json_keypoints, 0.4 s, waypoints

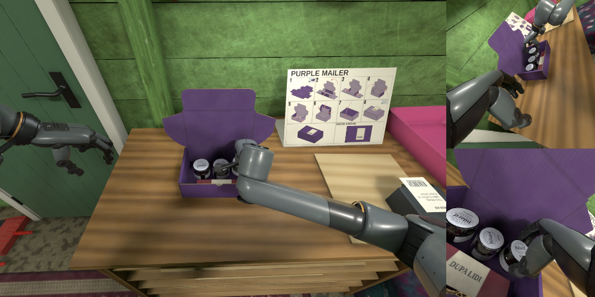R 578 -60 69, 21 -1 -98, 98 1 21, 54, tips 17 11 124, 27 82 125, 6 81 124, -13 42 57. L 451 322 206, 1 -1 -100, -64 77 -1, 48, tips 16 -14 123, 27 -79 124, 6 -79 125, -13 -40 67. Base. Head 0 45. Camera 132 0 580, 71 0 -71, 0 -100 0
{"right": {"points": [553.3, -58.5, 186.7, 541.9, -59.9, 61.6, 614.6, -59.4, 77.1], "thumb": [16.6, 10.8, 123.7], "index": [26.7, 81.8, 124.6], "middle": [5.6, 81.3, 124.4], "ring": [-13.5, 42.0, 57.1]}, "left": {"points": [450.4, 323.6, 326.1, 429.3, 348.6, 205.7, 473.3, 296.3, 206.5], "thumb": [16.4, -14.3, 123.3], "index": [26.5, -79.3, 124.3], "middle": [5.6, -79.1, 124.8], "ring": [-13.1, -39.8, 67.0]}, "base": [0.0, 0.0, 0.000], "head": [0.001, 0.785]}

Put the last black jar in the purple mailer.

{"right": {"points": [551.6, -58.4, 167.0, 548.1, -59.7, 43.5, 606.2, -59.3, 56.1], "thumb": [17.9, 28.0, 121.7], "index": [25.8, 72.3, 123.8], "middle": [5.6, 73.3, 122.8], "ring": [-13.2, 41.2, 57.6]}, "left": {"points": [450.0, 323.5, 326.0, 428.8, 348.5, 205.6, 472.9, 296.2, 206.5], "thumb": [16.3, -14.4, 123.3], "index": [26.7, -79.3, 124.3], "middle": [5.6, -79.2, 124.8], "ring": [-13.0, -39.9, 66.9]}, "base": [0.0, -0.1, 0.000]}
